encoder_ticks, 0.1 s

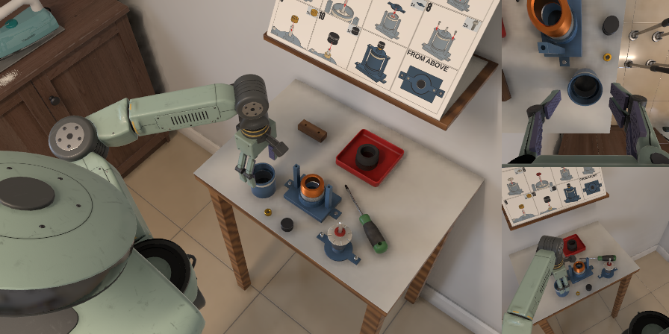R joints -80 105 78 120 72 93 48, 612 121 94, 0 0 -100, -100 0 0, 81. Torso joints 597. Base. Camera 140 -396 1064, 38 45 -81, 66 -74 -10
1141,3238,2940,3410,2865,3101,2594,81,597,0,0,2048

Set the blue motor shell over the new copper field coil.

1144,3226,2960,3417,2884,3088,2590,81,597,0,0,2048
